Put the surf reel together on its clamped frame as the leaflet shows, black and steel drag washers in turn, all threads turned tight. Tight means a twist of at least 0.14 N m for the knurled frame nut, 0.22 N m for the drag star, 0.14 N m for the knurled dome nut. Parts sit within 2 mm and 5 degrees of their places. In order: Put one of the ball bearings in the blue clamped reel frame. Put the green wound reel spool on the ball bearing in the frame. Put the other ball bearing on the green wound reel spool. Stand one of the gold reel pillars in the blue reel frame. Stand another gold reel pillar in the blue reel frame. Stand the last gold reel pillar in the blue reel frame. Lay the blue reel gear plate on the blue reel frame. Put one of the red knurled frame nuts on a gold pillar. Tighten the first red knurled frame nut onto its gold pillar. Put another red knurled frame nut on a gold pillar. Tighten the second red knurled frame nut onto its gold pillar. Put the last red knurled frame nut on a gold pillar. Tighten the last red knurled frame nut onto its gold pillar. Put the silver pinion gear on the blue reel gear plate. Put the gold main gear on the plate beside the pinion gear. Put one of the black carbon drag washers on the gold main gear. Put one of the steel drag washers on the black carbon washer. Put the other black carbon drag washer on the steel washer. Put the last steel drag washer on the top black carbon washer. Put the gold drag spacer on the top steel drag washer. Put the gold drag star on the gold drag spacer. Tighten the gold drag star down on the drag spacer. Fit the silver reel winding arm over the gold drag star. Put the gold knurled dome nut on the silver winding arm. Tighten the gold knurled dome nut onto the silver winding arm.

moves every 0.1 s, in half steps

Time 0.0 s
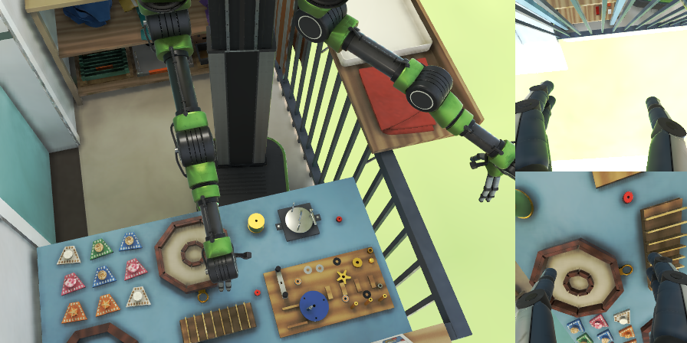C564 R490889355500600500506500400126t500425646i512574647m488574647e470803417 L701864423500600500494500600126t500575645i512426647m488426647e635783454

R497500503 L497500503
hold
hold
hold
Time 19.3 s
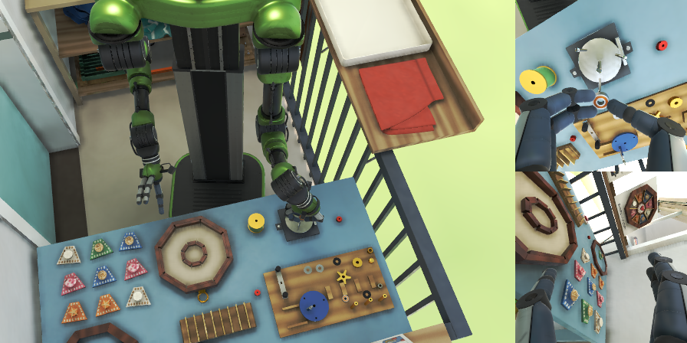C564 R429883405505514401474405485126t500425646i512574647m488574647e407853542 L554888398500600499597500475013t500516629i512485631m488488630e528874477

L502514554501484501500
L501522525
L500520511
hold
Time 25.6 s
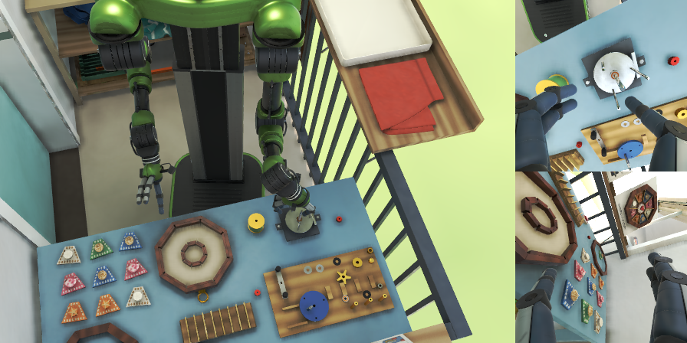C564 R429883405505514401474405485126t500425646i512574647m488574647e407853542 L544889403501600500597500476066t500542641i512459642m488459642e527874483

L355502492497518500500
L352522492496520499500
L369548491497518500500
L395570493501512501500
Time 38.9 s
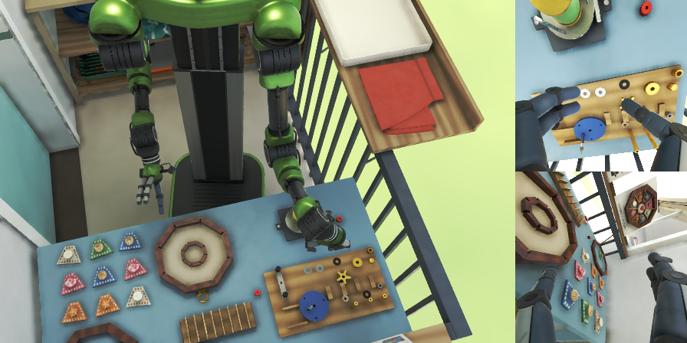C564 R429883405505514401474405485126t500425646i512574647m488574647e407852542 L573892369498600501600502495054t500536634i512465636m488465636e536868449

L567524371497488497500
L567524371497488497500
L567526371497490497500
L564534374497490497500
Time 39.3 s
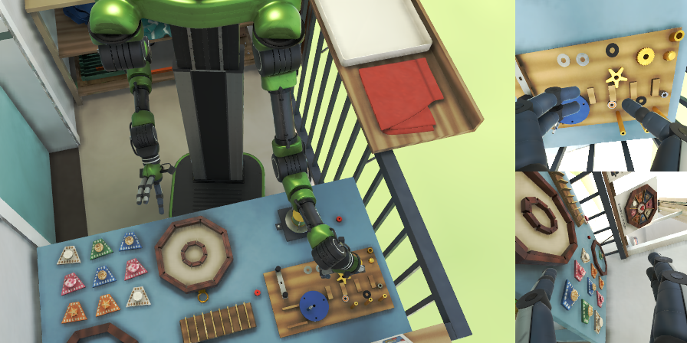C564 R429883405505515401474405485126t500425646i512574647m488574647e407852542 L584896348499600501600501501055t500536634i512464636m488464636e542858431

L555552393497490497500
L542572419
L526576451497494500500
L512568475
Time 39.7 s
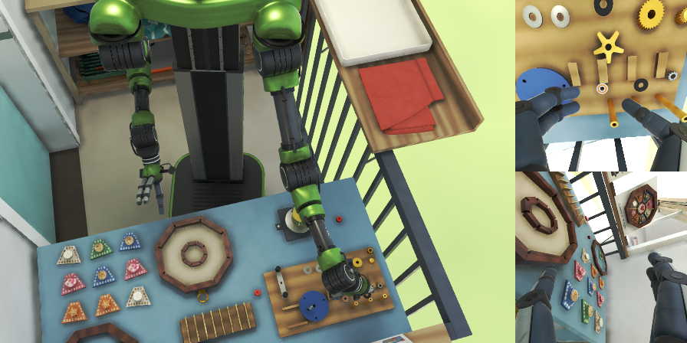C564 R429883405505515401474405485126t500425646i512574647m488574647e407852542 L591906335500600501600500505055t500536634i512464636m488464636e547846417

L502548491
L499530499
L499516501499500499500
hold
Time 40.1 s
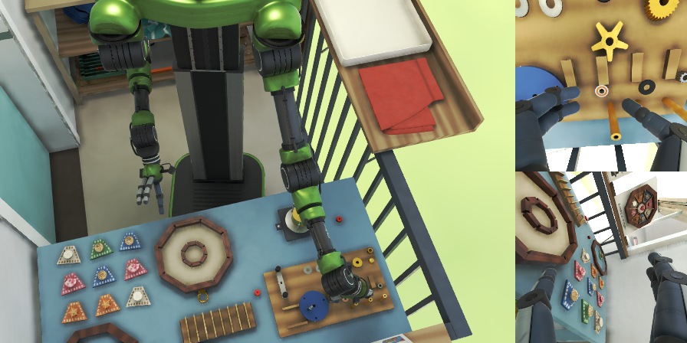C564 R429883405505515401474405485126t500425646i512574647m488574647e407852542 L591910335500600500600500506055t500536634i512464636m488464636e548844415

hold
hold
hold
L500500500
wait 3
Lt500496495i500504495m500504495
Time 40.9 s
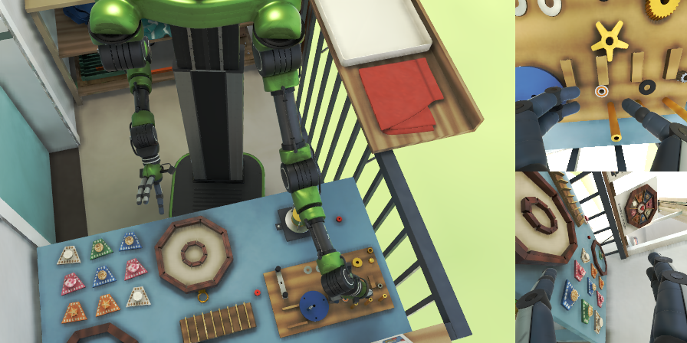C564 R429883405505515401474405485126t500425646i512574647m488574647e407853542 L591911335500600500600500505055t500536634i512464636m488464636e548844415

L500506503500498500500t500488495i500512495m500512495
L500510503
L500514503500496500500t500499500i500500499m500500499
L501516501500496500500t500490495i500508497m500508497
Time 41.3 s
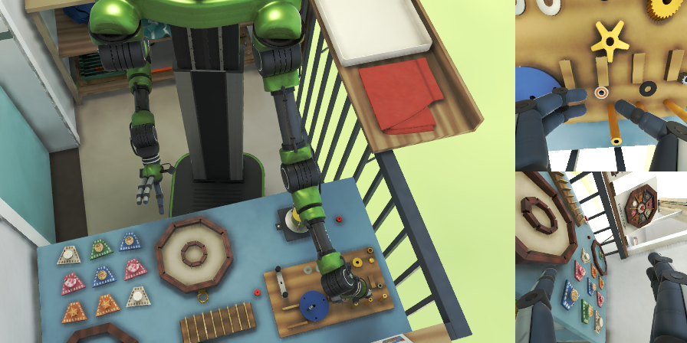C564 R429883405505515401474405485126t500425646i512574647m488574647e407853542 L591912335500600500600500506035t500526630i512474631m488474631e548844415

L501516501499494499500t500496499i500503499m500503499
L501516501t500488495i500510497m500510497
L500516500500496500500t500501502i500501501m500501501
L500518500500496500500t500503502
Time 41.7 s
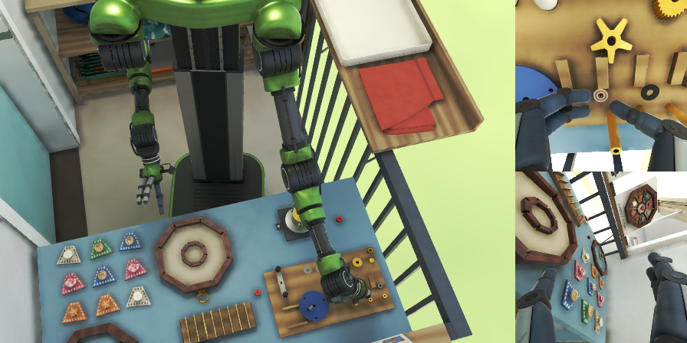C564 R429883405505515401474405485126t500425646i512574647m488574647e407853542 L591914335500600500600500509022t500519627i512480629m488480629e548843414

L500516500500496500500
L501516501
L501516501
L500518503
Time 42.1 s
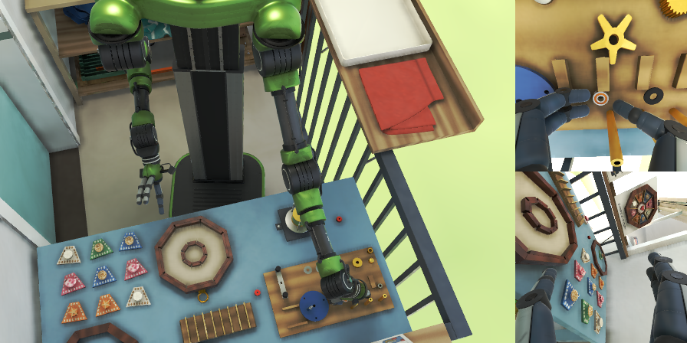C564 R429883405505515401474405485126t500425646i512574647m488574647e407853542 L591917335500600500599500511029t500524629i512478631m488478631e549841413

L499516501
L499516501
L500514500
L500512500
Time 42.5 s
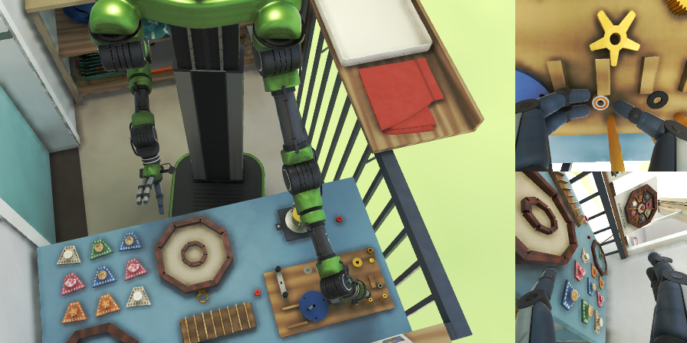C564 R429883405505515401474405485126t500425646i512574647m488574647e407853542 L591919335500600500599500511029t500524629i512478631m488478631e549840412

L499500501
L499500501
hold
hold
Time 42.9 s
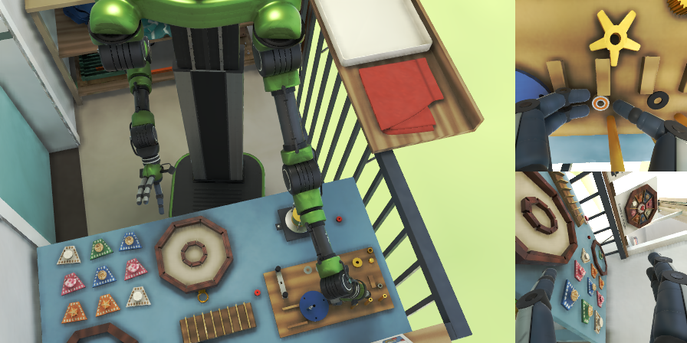C564 R429883405505515401474405485126t500425646i512574647m488574647e407853542 L591919335500600500599500511029t500524629i512478631m488478631e549840412

hold
Li500499500
hold
L501504499
L501508499
hold
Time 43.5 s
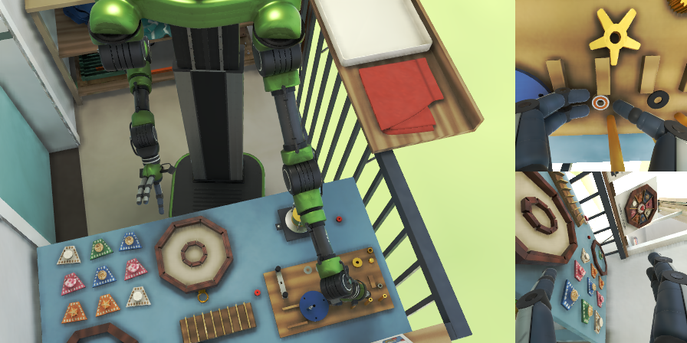C564 R429883405505514401474405485126t500425646i512574647m488574647e407852542 L591919335500600500599500511029t500523629i512477630m488478631e549840412

L500502500
hold
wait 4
Lt500500501i500500501m500501500
L500502503t500495500i500505500m500505500
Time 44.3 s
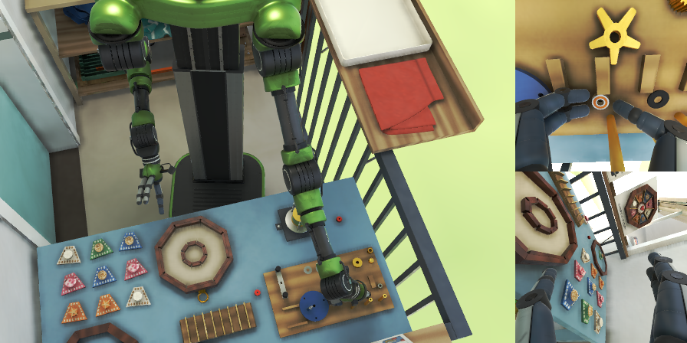C564 R429883405505514401474405485126t500425646i512574647m488574647e407853542 L592919335500600500599500511029t500524629i512477630m488478631e549840412

hold
Lt500495500i500505500m500505500
L500504503t500495500i500505500m500505500
Lt500495500i500505500m500505500
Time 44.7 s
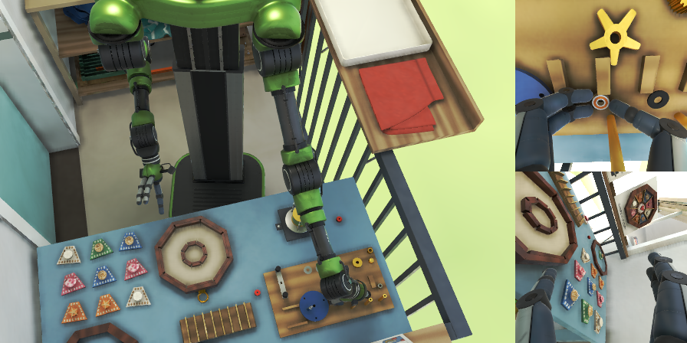C564 R429883405505514401474405485126t500425646i512574647m488574647e407852542 L591919335500600500599500511018t500518630i512482631m488484631e549840412

Lt500495500i500505500m500505500
L499502501t500495500i500505500m500505500
Lt500499499i500501499m500501499
Lt500498498i500502498m500502498
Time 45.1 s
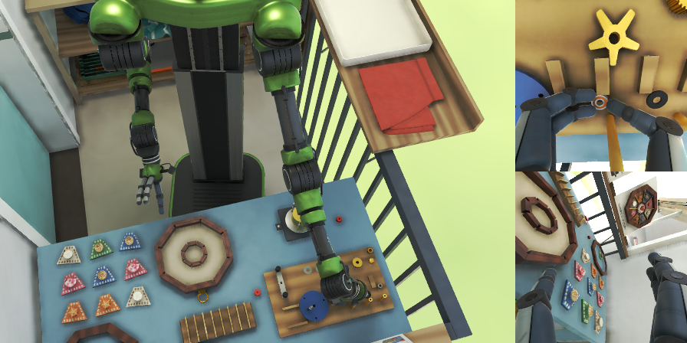C564 R429883405505514401474405485126t500425646i512574647m488574647e407852542 L592919335500600500599500511013t500515630i512485631m488487632e549840412

hold
Lm500501499
hold
hold
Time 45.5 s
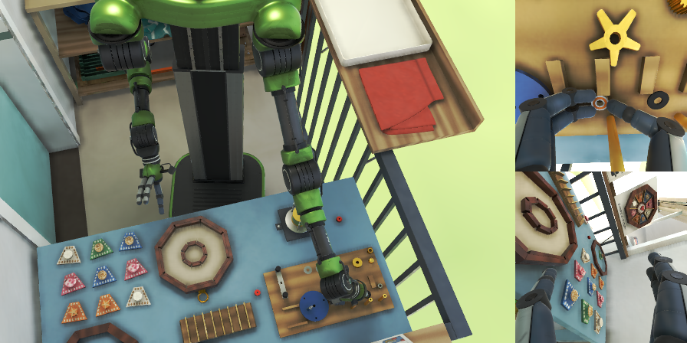C564 R429883405505515401474405485126t500425646i512574647m488574647e407853542 L591919335500600500599500511013t500516629i512485630m488487630e549840412

L499482501
L497462503
L491436516500502500500
L483422536500504500500
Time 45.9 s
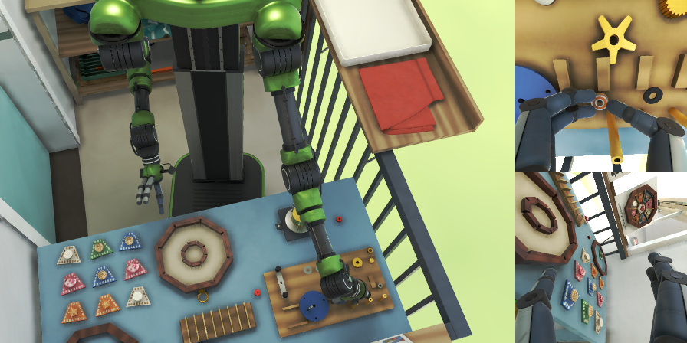C564 R429883405505515401474405485126t500425646i512574647m488574647e407853542 L591914335500600500599500511013t500515629i512485630m488486631e548843414

L466422566500508500500
L453432592500510500500
L442444610500512500500
L438452620501514501500
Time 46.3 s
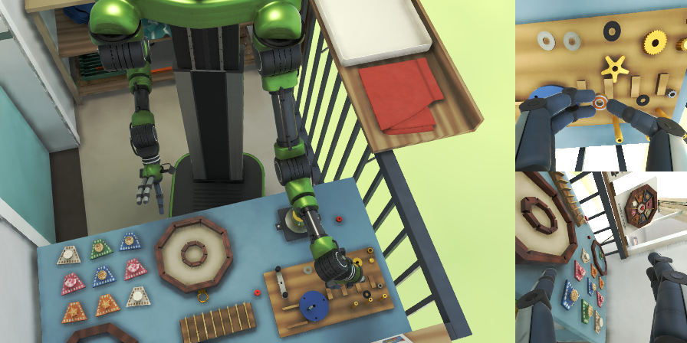C564 R429883405505515401474405485126t500425646i512574647m488574647e407853542 L585903347501600499600499506013t500515629i512485630m488486631e543856428

L437458621501514501500
L435460623501514501500
L435462623501514501500
L434464624501514501500
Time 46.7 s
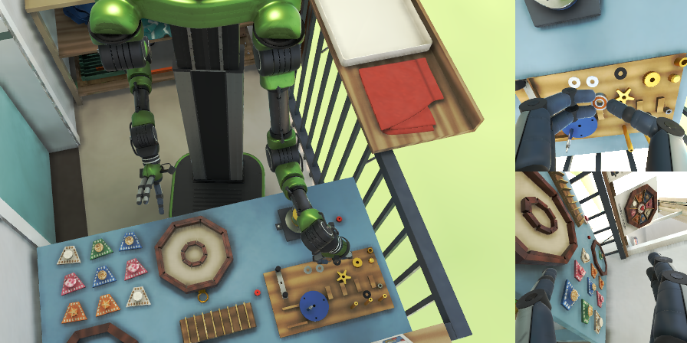C564 R429883405505514401474405485126t500425646i512574647m488574647e407853542 L575896365500600499600500498013t500515629i512485630m488486631e537867446

L434466624503514500500
L435466623503514500500
L435466623503514500500
L435468623501514501500
